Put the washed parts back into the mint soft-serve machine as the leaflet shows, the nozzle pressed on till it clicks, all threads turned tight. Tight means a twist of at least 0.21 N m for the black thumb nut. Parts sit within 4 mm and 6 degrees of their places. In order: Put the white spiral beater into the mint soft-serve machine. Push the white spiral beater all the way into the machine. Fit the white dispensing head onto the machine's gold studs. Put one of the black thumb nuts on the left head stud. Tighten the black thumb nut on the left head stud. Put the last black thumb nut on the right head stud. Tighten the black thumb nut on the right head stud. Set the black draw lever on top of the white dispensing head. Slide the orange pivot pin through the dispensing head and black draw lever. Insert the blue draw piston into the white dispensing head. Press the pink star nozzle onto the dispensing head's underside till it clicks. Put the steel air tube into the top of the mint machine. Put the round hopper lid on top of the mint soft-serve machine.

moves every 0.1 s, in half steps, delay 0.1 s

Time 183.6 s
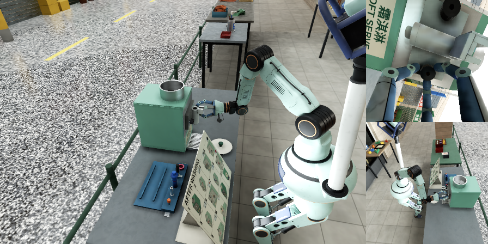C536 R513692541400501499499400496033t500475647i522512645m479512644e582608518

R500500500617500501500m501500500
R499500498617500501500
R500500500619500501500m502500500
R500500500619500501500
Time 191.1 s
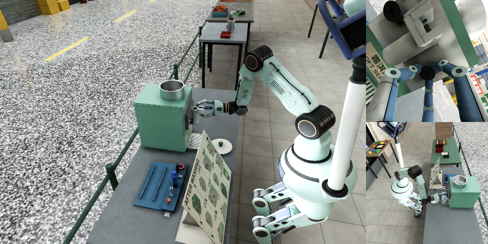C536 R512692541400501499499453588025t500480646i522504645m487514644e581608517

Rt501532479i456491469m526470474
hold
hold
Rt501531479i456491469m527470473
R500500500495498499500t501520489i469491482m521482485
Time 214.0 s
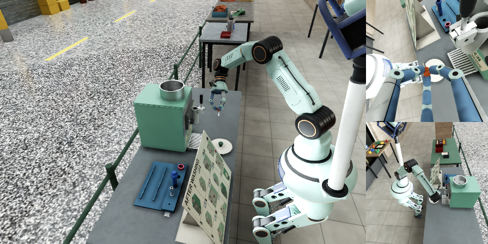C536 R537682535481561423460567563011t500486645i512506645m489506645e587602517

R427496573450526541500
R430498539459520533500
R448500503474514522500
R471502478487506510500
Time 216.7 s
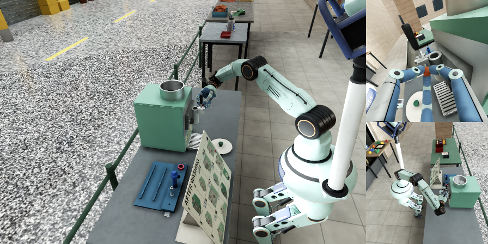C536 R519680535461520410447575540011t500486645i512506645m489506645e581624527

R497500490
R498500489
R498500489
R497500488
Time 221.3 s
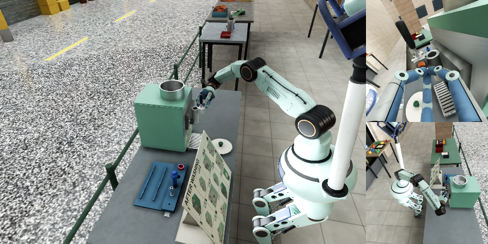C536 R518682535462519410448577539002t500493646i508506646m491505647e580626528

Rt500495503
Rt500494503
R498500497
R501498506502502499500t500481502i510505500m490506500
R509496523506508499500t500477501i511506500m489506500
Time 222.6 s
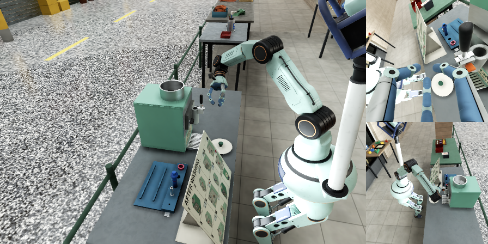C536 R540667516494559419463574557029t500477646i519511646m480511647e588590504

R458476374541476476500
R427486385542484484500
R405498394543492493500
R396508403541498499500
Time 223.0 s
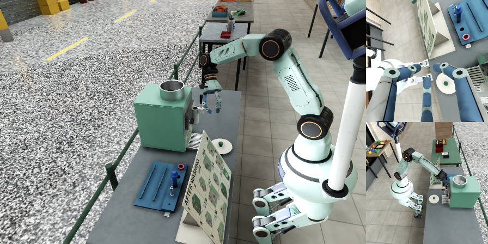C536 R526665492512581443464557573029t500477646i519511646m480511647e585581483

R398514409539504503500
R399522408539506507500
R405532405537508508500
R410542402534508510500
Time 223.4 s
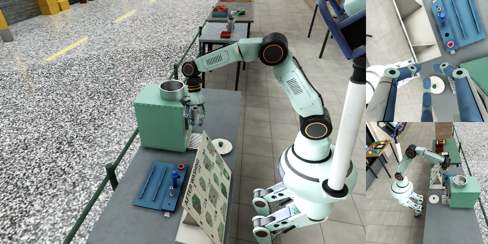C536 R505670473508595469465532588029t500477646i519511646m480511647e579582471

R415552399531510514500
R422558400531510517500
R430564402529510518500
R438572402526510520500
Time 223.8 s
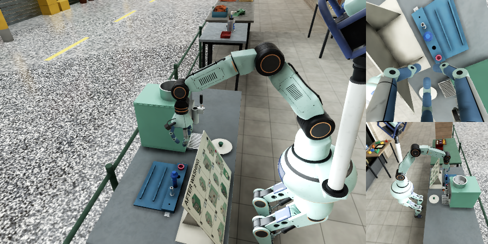C536 R487683452497600492469506595029t500477646i519511646m480511647e570588458

R451576422519508517500
R469576448513504513500
R484568472507502508500
R495556491
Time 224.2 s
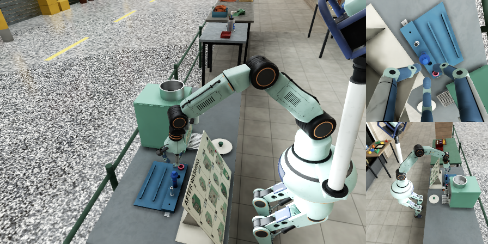C536 R479698440487599504472493596029t500477646i519511646m480511647e563595450

R498538501
R502518503
R501504502
hold
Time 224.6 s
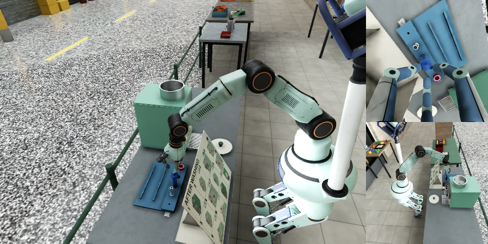C536 R479703440487599504473493596029t500477646i519511646m480511647e561597450

hold
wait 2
R501500502
hold
hold
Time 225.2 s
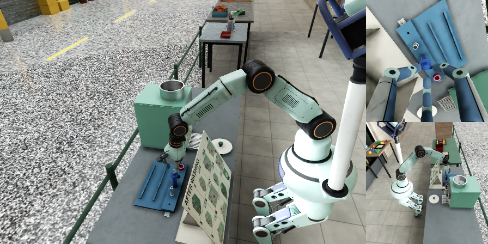C536 R479703440487599504473493596029t500477646i519511646m480511647e561597450

hold
R502514503
R504526507
R501534506
R500536504t500505500i495497500m505497500
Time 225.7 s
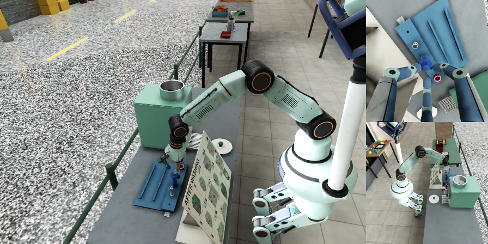C536 R480706441487599504473493596029t500477646i519511646m480511647e560599450

R501532502t500503500i499499499m502499499
R500522500t500505498i493496497m507496497
Rt500504500i496497500m505497500
R500504500i498499501m503498501
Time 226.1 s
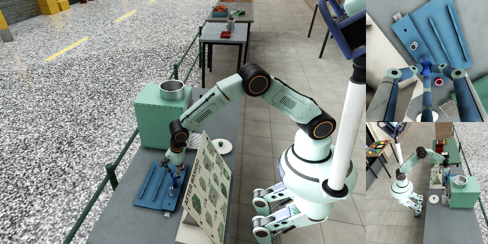C536 R480712441487599504472493596019t500482645i515509645m485509645e558601450

Ri499499501
Rt500498500i497498500m504498500
Ri496498500
Rt500503499i497498499m504498498
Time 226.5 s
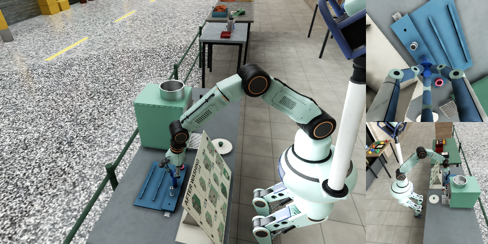C536 R480712441487599504472493596016t500483646i514508647m487507647e558601450

Rt500509497i491495495m509495495
Rt500514494i486492490m515492490
R500496500t500513494i485491490m516491490
R500480500m515491490
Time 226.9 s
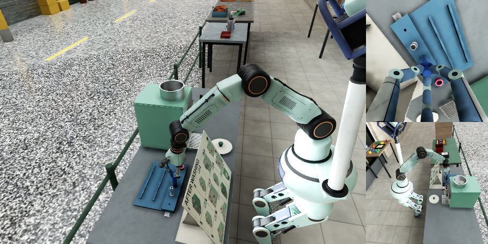C536 R480713441487599504472493596012t500484646i512507646m489507646e558601450

R501462502
R504450507
R506440518499500498500i486492491
R513428541499502494500
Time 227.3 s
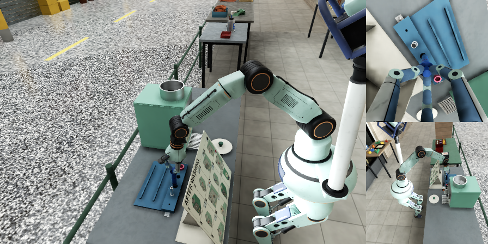C536 R480704442487599503472493596012t500485646i512507646m489507646e562596452

R523418566497502490500
R531410584493502488500
R535410591493502488500
R537410594494502490500
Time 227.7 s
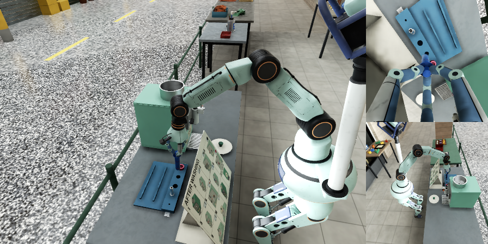C536 R486686457494600500474499596012t500485646i512507645m489506646e570588460

R539410598494502490500
R540412599494502494500
R540414599494502497500
R539414602i486493492m514492491
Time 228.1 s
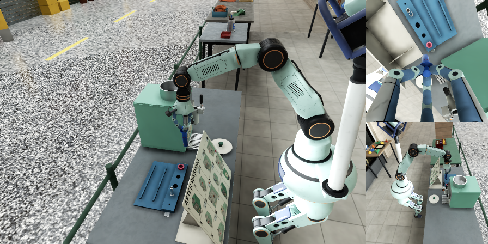C536 R495666478499600494475505597012t500485646i512507645m489506646e579581468

R539416605498502501500
R535424607501502506500
R532428613504502511500
R528438618509502515500
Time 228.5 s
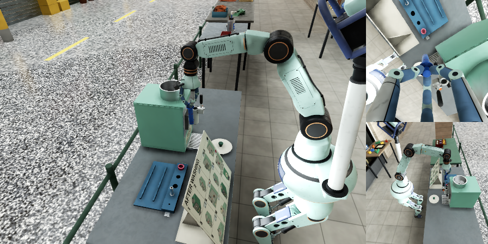C536 R503648501495600493476506597012t500485646i512507645m489507646e587577474

R523454614514502515500
R520484597513502511500
R517514569512500505500
R510534536
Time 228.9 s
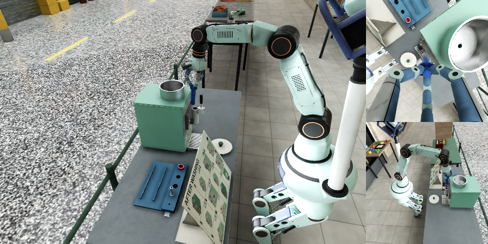C536 R508641524486599501477496597012t500485646i512507645m489507646e591576478

R501538509
R499524498
hold
hold
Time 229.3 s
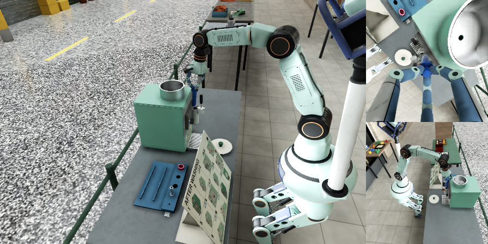C536 R509648527486599503477494597012t500485646i512507645m489507646e590576478

R500500500
hold
R499506498499502498500t500513494i486493493
R499510498497502495500
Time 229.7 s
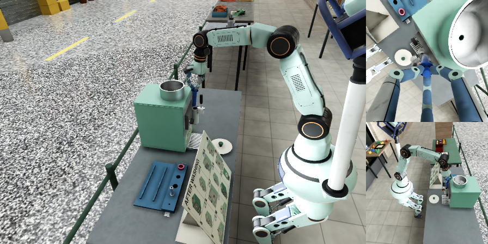C536 R509648526486599503478494597012t500485646i512507645m489507646e590577479

R497510499496500493500
R498512501496498493500
R500512500496500493500
R500510500
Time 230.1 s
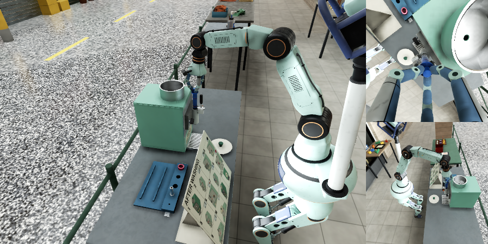C536 R509650526491600500477498597012t500486646i512508646m489507646e587579481

R500512500
R500512500
R500512500
R500510500
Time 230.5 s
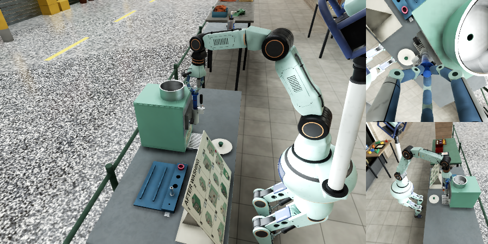C536 R509653526492600499478499597012t500486646i512508646m489507646e586579481

R500512500
hold
hold
R500516500
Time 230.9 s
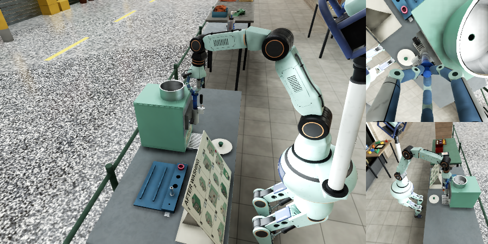C536 R509654526492600500478499597012t500486646i512508646m489507646e586579481

R500528500
R500534500501500502500
R502534499501500506500
R504532500504500514500
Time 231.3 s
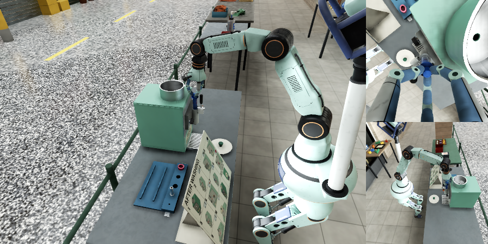C536 R509659526489599500478497597012t500486646i512508646m489507646e587579481

R504528500508500521500i486493492m514492492
R504526500508500525500
R503526501508502525500
R503528501508502525500
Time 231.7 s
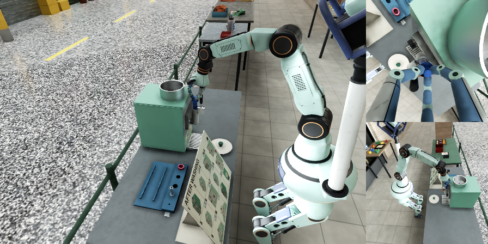C536 R509664526473596505479489597012t500486645i512509647m490508646e594574477

R503528501507502524500i484491490
R502532503507502519500
R500534504504500511500
R500532504503500505500
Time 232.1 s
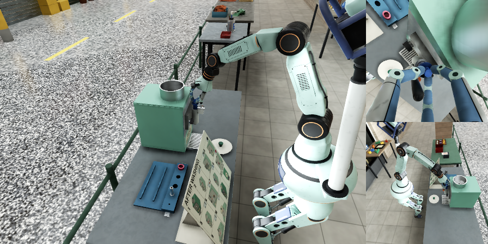C536 R509669526461592509481483597012t500487644i513509647m490509646e597573475

R500528504502500503500
Rt500509496i483492490m512491493
hold
R499508505
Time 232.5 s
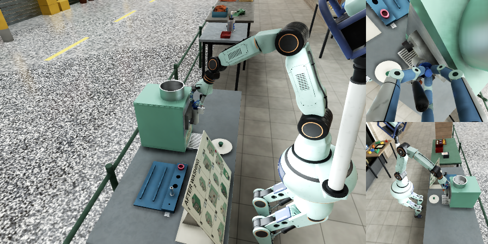C536 R509671526460591509481482597012t500487644i513510647m490509645e596573476

Ri482491489
hold
R499512505
R500518504
R500520504
R500520504
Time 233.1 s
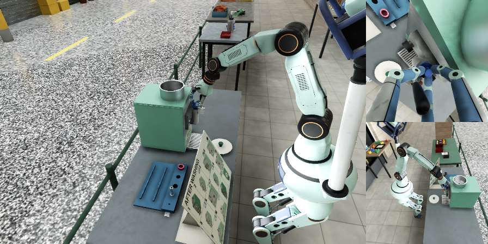C536 R509673525460591509481482597012t500487644i513510647m490509645e596573476

R500518504i481492488
R500518504
R499502503500500500500i484489489m513489491
R499500505
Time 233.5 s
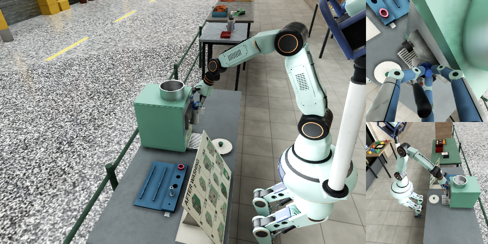C536 R509673525460591509481482597012t500488644i513510647m491510645e596573476

hold
hold
R499502503
hold
R500500500500500500500
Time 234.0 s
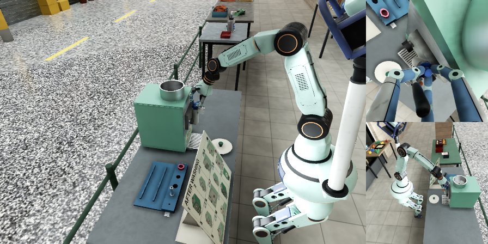C536 R509673526460591509481482597012t500487644i514509647m490509645e596573476

hold
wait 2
Ri485491490m513491492
R499502503501504502500t500505498i492496496m506495497
R500502504500506504500t500499500i501500500m499500500
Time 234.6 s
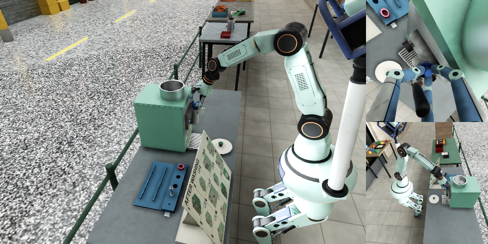C536 R509673526461591509482483597012t500487644i514509647m490509645e596573476

Rt500497500i502501500m498501500
Rt500496500i504502500m496502500
R499504503t500496500m496502500
hold
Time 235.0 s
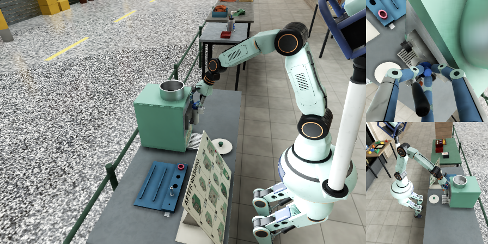C536 R509673526459591510484483597019t500483644i517511648m488510645e596573476

R501500502i501501500
R500486500t500498501m497502501
R500466500t500498501
R500450500502498499500t500499500i501501499
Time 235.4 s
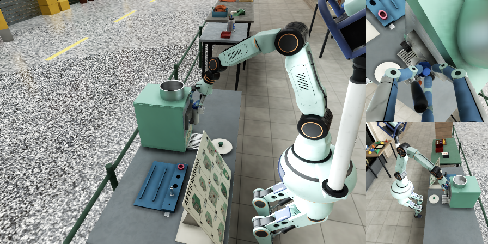C536 R509669526459591510484482597023t500481645i518511648m485512646e597572475

R501442497t500499501m498500500
R501438497499498498500t500499501i501500499m497499500
R499440498499498498500t500492502i506503500m492502501
R499440494501496497500t500486501i511505500m487505501
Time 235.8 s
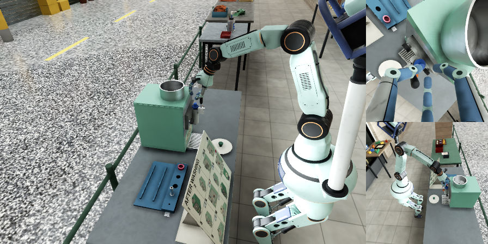C536 R509656526460591509482482597028t500479646i520512647m482512646e601570472

R497440483501492497500
R489454451500484493500
R480472414497474488500
R470510395497468483500
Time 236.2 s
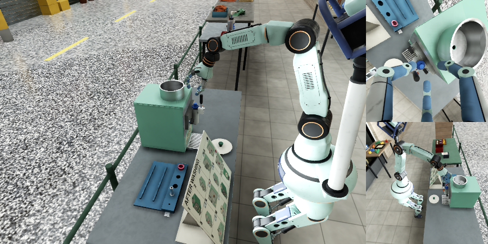C536 R507646515464593505470484594051t500466646i529517647m471516647e603569469

R465542390496466481500
R463566394493466481500
R464580400494468482500
R467592413498470485500
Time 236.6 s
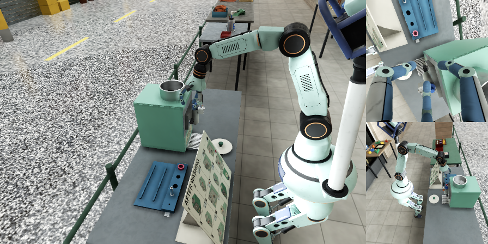C536 R500659492478597495446492584052t500466646i530517647m471517647e593573469

R468598422501468486500
R465608430504464486500
R465614441507460489500
R473622451508454490500
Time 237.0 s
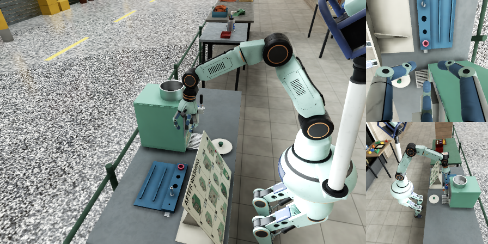C536 R493682477490599494425497566052t500466646i530517647m471517647e577583467

R482620462509448492500
R489624469511446491500
R495616475509452492500
R500602484507464496500
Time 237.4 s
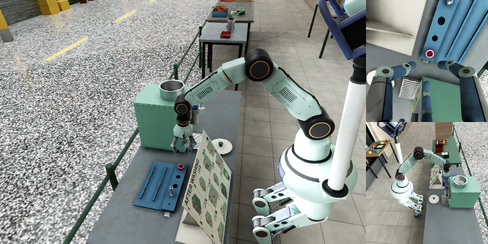C536 R491709470499600499406500533052t500466646i530517647m471517647e562596465

R503582494503480498500
R502560499502492499500
R500544500
R499524498
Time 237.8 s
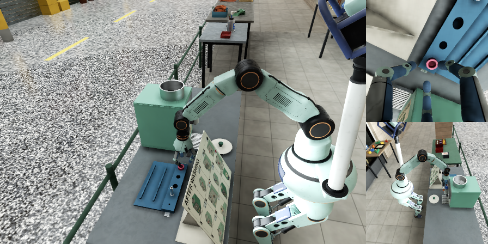C536 R491723469500600500403500523052t500466646i530517647m471517647e556604464

hold
hold
hold
R500514500
R500528500
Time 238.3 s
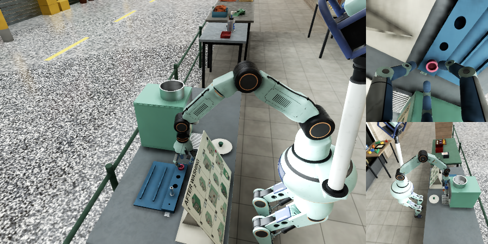C536 R491724469500600500403500524052t500466646i530517647m471517647e556605464

R498538501
R498538501t500505500i495498500m505497500
R500530500
R500520500i495497500
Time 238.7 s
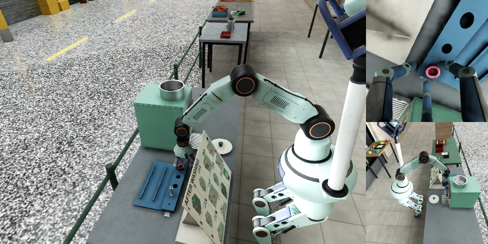C536 R491732469500600500403500524048t500468646i528516647m472516647e553610465

R500510500t500504500i496497500m504498500
Rt500503499i496497498m505497498
Rt500503500i498499500m502499500
Rt500502499i496498498m504498498
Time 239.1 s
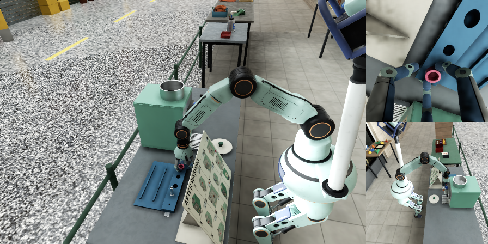C536 R491734469500600500403500524038t500473646i524513646m477513646e552611465

Rt500505498i492496497m508496497
Rt500507497i488494495m512494495
Ri489495496m511495496
Rt500503499
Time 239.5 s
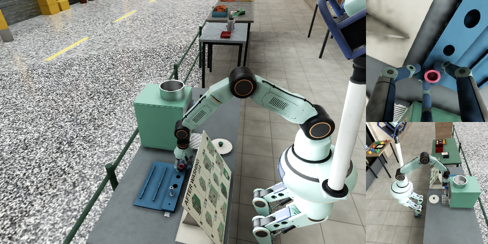C536 R491734469500600500403500524031t500479644i523510645m478510646e552611465

hold
R498498501t500495503i498502501m502502501
R494494501i498502500m502502500
R488490503498498501500t500496502
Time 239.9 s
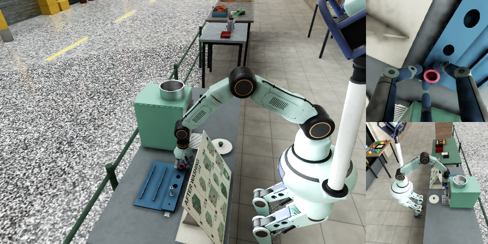C536 R490733469500600500403500524032t500478645i523511646m477510646e552611465

R481488504
R478490506
R478494506
R478498506
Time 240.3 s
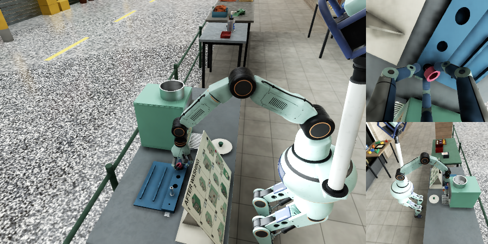C536 R486731470500600500403500523034t500476646i523512646m477512646e551612465

R480502505
R481504504
R486508504
R490510503
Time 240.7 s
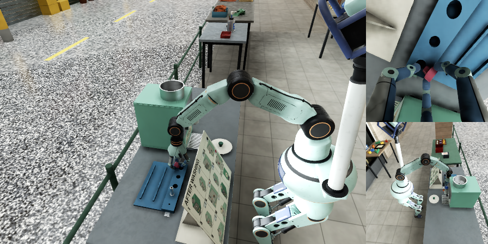C536 R482731471500600500403500523034t500476646i523512646m477511646e550615466

R490512503
R492512502
R494508501
hold
